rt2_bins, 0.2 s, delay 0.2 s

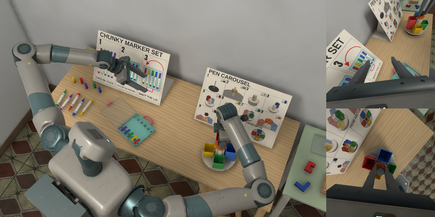R 596 -196 154, 0 0 -100, -75 -66 0, 30. L 597 281 213, 45 -46 -76, -72 -70 0, 80. Base. Camera -186 -591 1775, 39 38 -84, 65 -76 -4

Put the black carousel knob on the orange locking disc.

0 128 128 128 127 128 78 215 128 128 128 128 128 128 96 128 128 128
